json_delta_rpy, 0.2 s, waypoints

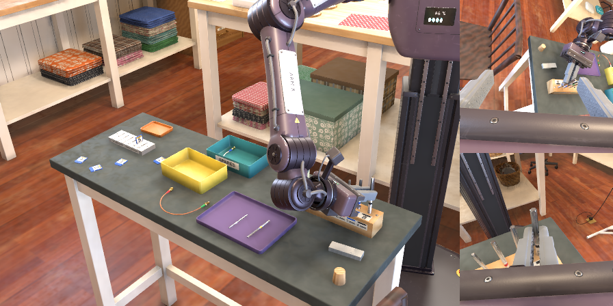R 427 -152 94, -64 67 -37, 72 69 0, 7. L 454 88 279, 49 -64 -59, -53 -76 39, 110. Base. Camera 1398 -160 766, -82 -25 -51, -26 96 -5

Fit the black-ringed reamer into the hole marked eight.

{"right": {"position": {"x": 0.1, "y": 0.2, "z": -5.9}, "grip": 0.00}, "left": {"position": {"x": 0.1, "y": 0.3, "z": -0.1}, "rotation": {"roll": 0.0, "pitch": -0.1, "yaw": 0.0}}, "base": {"forward": -0.4, "left": 0.0, "turn_left": 0.0}}
